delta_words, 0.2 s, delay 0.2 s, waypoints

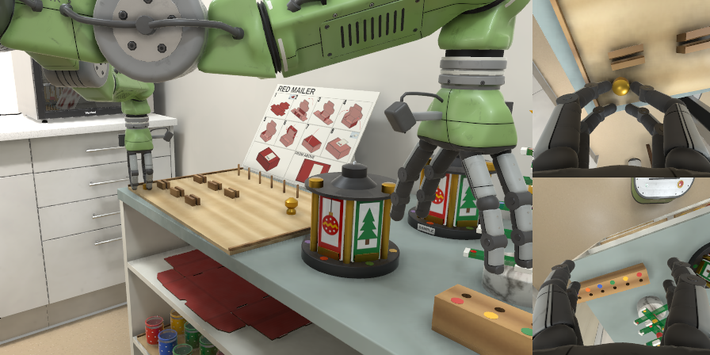R 201 177 468, 0 100 0, -34 0 94, 126, tips 18 -74 147, 18 74 147, -18 74 147, -18 -74 147. L -329 328 1194, 0 100 0, 36 0 -93, 25, tips 19 20 147, 18 -21 147, -18 -14 145, -18 14 145. Base. Camera 353, 0 25 97, 100 -1 0

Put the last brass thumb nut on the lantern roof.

R right 0 tipaway 0 L right 0 tipaway 0 open 4t500502500i500499500m500494501r500507502 B500500500
